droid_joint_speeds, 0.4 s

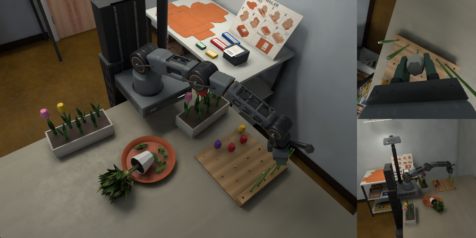R joints -15 70 33 10 57 -26, 734 213 185, 29 23 -93, 61 -79 -1, 34. Torso joints 516. Base. Camera 895 -476 1058, -49 41 -77, 59 81 5

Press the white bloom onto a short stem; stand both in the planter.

[0.01, -0.17, 0.03, -0.02, 0.13, 0.03, 0.71, 0.001, 0.000, 0.000, 0.000]
